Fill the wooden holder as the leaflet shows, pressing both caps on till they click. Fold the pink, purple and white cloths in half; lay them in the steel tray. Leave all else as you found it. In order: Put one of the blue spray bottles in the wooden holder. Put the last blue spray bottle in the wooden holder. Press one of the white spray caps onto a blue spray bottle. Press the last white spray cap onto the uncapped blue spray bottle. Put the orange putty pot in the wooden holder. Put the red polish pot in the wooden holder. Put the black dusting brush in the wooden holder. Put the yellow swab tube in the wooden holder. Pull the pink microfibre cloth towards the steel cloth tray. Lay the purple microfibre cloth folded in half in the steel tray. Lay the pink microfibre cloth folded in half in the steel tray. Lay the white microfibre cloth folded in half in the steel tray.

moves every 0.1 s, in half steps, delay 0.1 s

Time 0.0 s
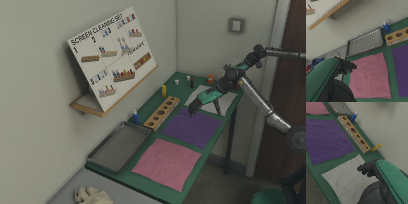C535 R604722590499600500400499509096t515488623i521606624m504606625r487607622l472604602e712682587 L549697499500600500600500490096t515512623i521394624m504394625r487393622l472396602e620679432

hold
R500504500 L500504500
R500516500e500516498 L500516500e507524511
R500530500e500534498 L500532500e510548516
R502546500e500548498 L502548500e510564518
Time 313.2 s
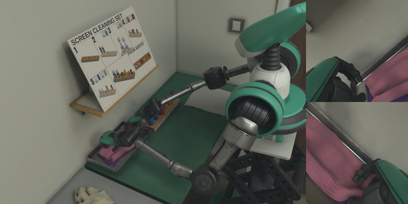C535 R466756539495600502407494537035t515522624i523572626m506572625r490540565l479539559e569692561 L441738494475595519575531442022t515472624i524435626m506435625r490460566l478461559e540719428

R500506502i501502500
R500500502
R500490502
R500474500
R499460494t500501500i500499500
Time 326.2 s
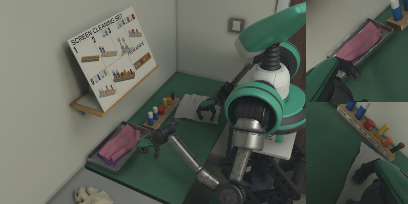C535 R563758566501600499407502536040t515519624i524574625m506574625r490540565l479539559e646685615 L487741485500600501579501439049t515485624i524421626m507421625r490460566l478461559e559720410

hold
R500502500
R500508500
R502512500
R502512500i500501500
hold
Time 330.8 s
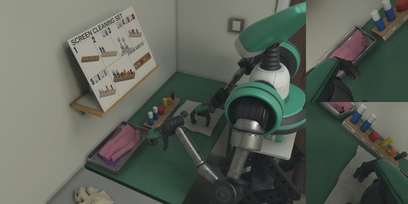C535 R553752552501600500412501547053t515513624i524581625m506581625r490540565l479539559e628698610 L499743501501600500578499437052t515487624i524420626m507419625r490460566l478461559e558725419

R516494558500498500500e549454525 L555504569500502500500
R517494564500498500500 L559506574
R520494565500496500500 L561506576502502500500
R518496566 L561508576
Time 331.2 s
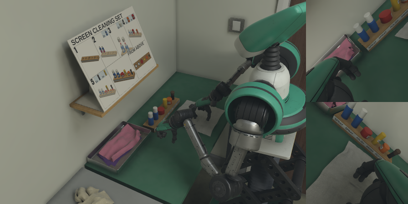C535 R556751564501600500411501545053t515513624i524581625m506581625r490540565l479539559e639689614 L510745516500600499577499436052t515487624i524420626m507419625r490460566l478461559e559730430

R517498564500498500500 L561508576500502500500
R516498558500498500500 L558508573500504500500
R514500552 L553508570
R513500548500498500500 L550512562
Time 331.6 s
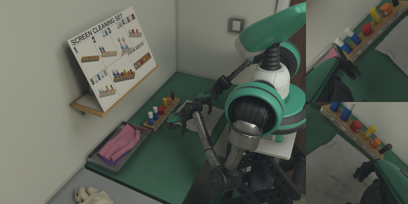C535 R559751575501600500410501543053t515513624i524581625m506581625r490540565l479539559e647682615 L521746529500600499576499435052t515487624i524420626m507419625r490460566l478461559e561732439

R513502546500498500500 L547512559
R510502543500498500500 L543512553e490500537
R509504539500498500500 L539512550e468492528
R509502537500498500500 L533514544e465490525
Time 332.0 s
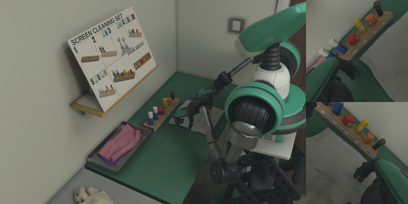C535 R562752585501600500409502542053t515513624i524581625m506581625r490540565l479539559e655675615 L532749543500600499576499434052t515487624i524420626m507419625r490460566l478461559e560733450

R508502533500498500500 L530514540e486494528
R507504529 L527512535e502500526
R508504525500498500500 L524510531
R507502519 L521508526
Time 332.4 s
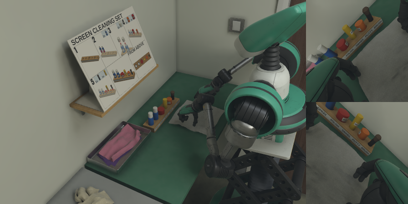C535 R563752592502600500409502541053t515513624i524581625m506581625r490540565l479539559e659672614 L538752551501600499576499434052t515487624i524420626m507419625r490460566l478461559e558732456

R504502518 L515506521
L509504510
hold
hold
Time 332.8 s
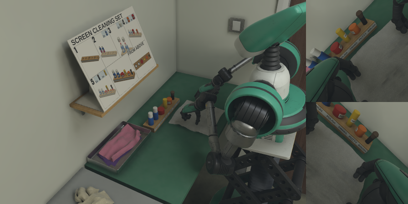C535 R564753595502600500408502540053t515513624i524581625m506581625r490540565l479539559e660671614 L541753555501600500575499434052t515487624i524420626m507419625r490460566l478461559e560732458

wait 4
L500500500
hold
hold
hold
R500504500500500502500 L498504500
R500510500 L499510502500500502500
R498516500 L499518502
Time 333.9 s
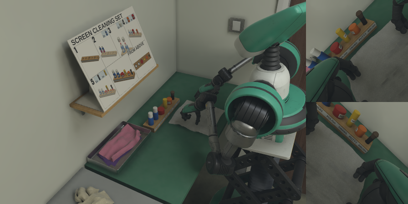C535 R564753595501600500408501540053t515513624i524581625m506581625r490540565l479539559e660672614 L540754555501600500576499434052t515487624i524420626m507419625r490460566l478461559e560732458

R498518500500500502500 L499520502
R498516500 L499518502
R498512500500500502500 L499514502
R498506500
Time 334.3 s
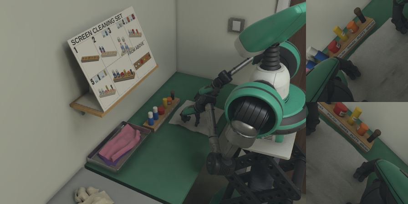C535 R564757595500600500408500540053t515513624i524581625m506581625r490540565l479539559e659673614 L540757555500600500576500434052t515487624i524420626m507419625r490460566l478461559e560732457

R500502500
hold
hold
R500502500 L502504500
R500508500 L502508500
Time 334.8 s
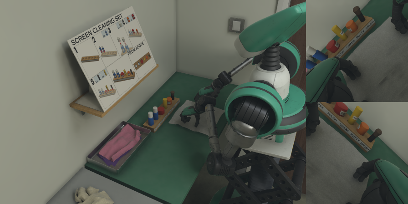C535 R563757595500600500408500540053t515513624i524581625m506581625r490540565l479539559e659673614 L540758556500600500576500434052t515487624i524420626m507419625r490460566l478461559e560732457

R500512500 L501512498
R500512500 L500512498
R502512500 L500512500
L500512500
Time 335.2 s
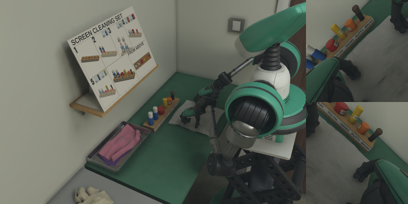C535 R563758595499600500408499540053t515513624i524581625m506581625r490540565l479539559e658674614 L540760555500600501576501434052t515487624i524420626m507419625r490460566l478461559e561733456

R502510501
R502508501
L500510500
Rt500501500m500500501
L500508498t500500501
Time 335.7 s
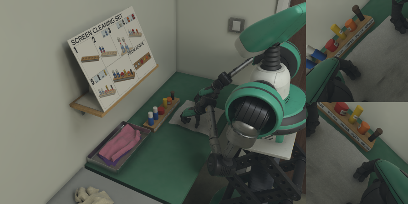C535 R563758595499600500408499540053t515513624i524581625m506581625r490540565l479539559e658674614 L540760555500600500576500434052t515486625i524419626m507419625r490460566l478461559e561733457

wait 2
R500508502 L498508500
R499508502t501509500i499496500m500496500l500500499 L497510503t500492499i500504499m500504499r500500499l501500499
R497508503t501517498i499492499m500492498r500500497l500500497 Lt501483498i499508499m500508499r500500497l501500497
R497508503t502524496i499489499m500489498 L497508503t502476496i499511499m500510498
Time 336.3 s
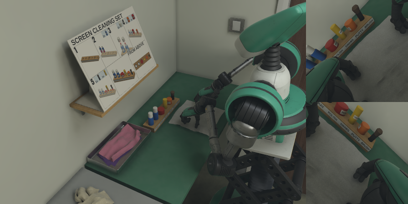C535 R563758595499600500408499540049t515514624i523578625m506579625r490540565l479539558e658674614 L540760556500600500576500434049t514486625i523422625m506423625r490460565l479461558e560733457

Rt502524496i500490499m500489498r500500497 L493508504t502475495i499510499m499509498r500500497
R493506506t502521496i500490499m500492499r500500497l501501498 Lt502480495i500510498m499508498r500500497l501499497
R497506503t500508498i500491499m500494499l501501498 L494508501t499513503i501498501m500496502r500500502l500500502
R499506502t500501500i499494499m500496500 Lt498516504m501496502r500499504l500500502
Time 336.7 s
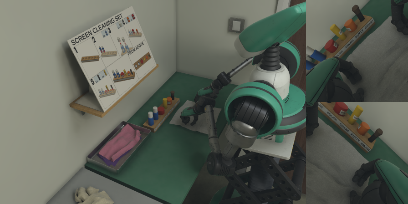C535 R562759596499600500408499540014t517539620i524568624m506566623r491540561l479540555e657675615 L539760557500600501575500434017t516464621i523431624m506432623r490460562l479460556e560733457

Rt499495502i500498500m500500501r499500500l501500500 L498506499m501496502r500499504l500501503
R500506502t499489503i500501501m500504502r500500503l500500502 L496506501i500496502m500500501r500500502l500500502
R499506502t499486503i500503501m500506502r500500504 Lt499509501r500500501
R499506502t499490502i500502501m500503501r500501503 L497508503t499504501i500499501m500501501
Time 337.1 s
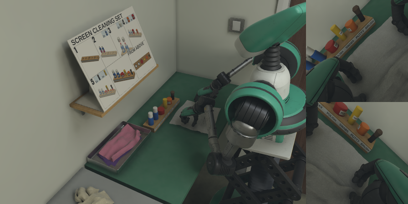C535 R561759596499600500408499540023t516530623i523568624m506568624r490540563l479540556e657675615 L539760557500600501575501434031t515476624i523431625m506429625r490460566l479461559e560732458

R497506503t499494502m500502501r500501503l500500502 Lt500496500i500501500m500501500
Rt500494502i501503502r500500502 L495508503t501486498i500504499m500505499r500500497l500500498
Rt500494502m500502502 Lt502478495i499508498m500508497l501500497
Rt500494501l500499501 Lt502479495r500500497
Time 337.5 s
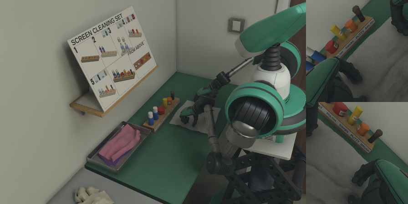C535 R561758596499600500408499540026t515527624i523567625m506569625r490540566l479540558e657675615 L539760557500600500575500434022t515471623i523435625m506434624r490460564l479461558e560732458

Rt499493501i501504501 Lt501489497i500504499m500503499r500500497l501499497
R500508502i501505501 Lt499515504i501493502m500494503r500500502l500500502
Rt499493501i501506501l500500501 Li501491502r500500502l500500502
Lt499514503i501490502m500495502l500501503
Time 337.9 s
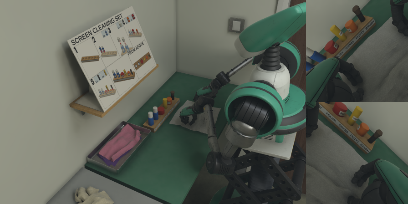C535 R561758596499600500408499540027t515525624i524567625m506568625r490540566l479539559e657675615 L538760557500600501575500434019t515469623i523435625m506434625r490460564l479461558e560732458

Ri501506501m501503501 Lt500508501i501490501m500496501r500500502l500500502
R499502502500500500500t500494501 L499500502500500500500t500508501
Ri500506501 Lt500508501i501492501m500496501
Rt500495501i500505500 Lt500507501
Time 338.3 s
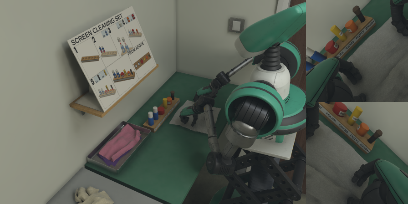C535 R560758596499600500408499540033t515522625i524571626m507569626r490540566l478539560e657675615 L538760558500600501575501434032t515475624i524426626m506430625r490460566l479461559e560732458

R500502500m500503500 Li500503500m500499500
Ri500502499 Li500505500
Rt500498500i500497500m499502500
Ri500496500m499499500 Lm500501500
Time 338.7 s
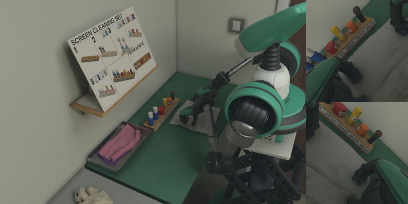C535 R560758596499600500408499540036t515522625i524573626m507572626r490540566l478539560e657675615 L538760558500600501575501434032t515477624i524430626m506430625r490460566l479461560e560732458

Rt500503499i500499499 Lt500506501i499498500m500498500
Rt501511498i499497499m500495498r500501499l500500499 L501496498t500508500i499496499m500497500
Rt501517496i499495498m500492497r500500497l501500497 L501488498498500499500t500507500i499497499m500498500
Rt502521495i499492499m500490497 L503484495t500506500i500495500m500495500
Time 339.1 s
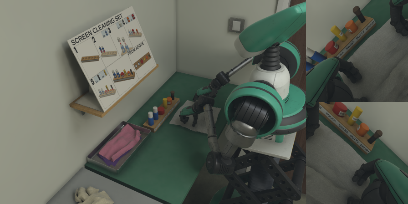C535 R561758596499600500408499540024t515529623i523569625m506567624r490540565l479539559e657675615 L538759557500600500575500434041t515483625i523427625m506427625r490460566l479461560e560732459

Rt500495501i500501501m500502501r500500501l500500501 L505486495t501500500i500497500m500497500
Rl500500502 L506494490t500502500i500494500m500494500
Ri501504501 L506498490t500499500i500498500m500498500
Rt499493501i501503501 L504502491t500504500i500495500m500495500
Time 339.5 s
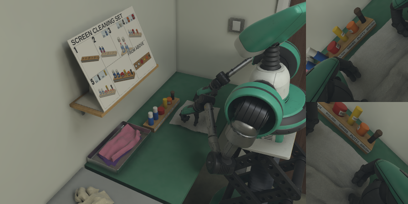C535 R560758596499600500408499540026t515528624i523568625m506569625r491540566l479539559e657675615 L540757556500600500575499434048t515485625i523422625m506422625r490460566l479461560e560732458

Rt499495500 L504504493
L503506495
Rt500496500i500501500 L503508497
Rt500499501 L502508500
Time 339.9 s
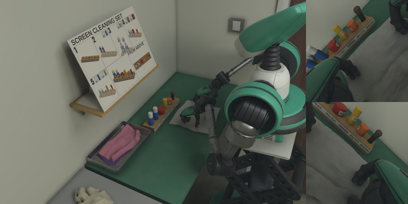C535 R560758596499600500408499540030t515524624i524569626m506569625r490540566l479539559e657675615 L540758555500600500575499434054t515488625i523419625m506419625r490460566l479461560e560733457

L500508500
Rt500501500i500501500
hold
L500500500
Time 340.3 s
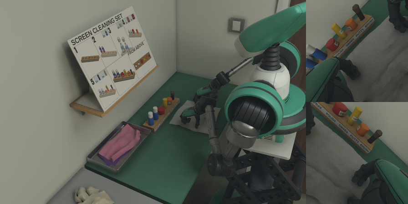C535 R560758596499600500408499540031t515524624i524570625m506569625r490540566l479539559e657675615 L540759555500600500575499434054t515488625i523419625m506419625r490460566l479461560e561733456

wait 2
R500504500t501501500 L500504500
Ri500499500 L500508500
R500506500 L500510500
Rt501502500 L500510500m500499500
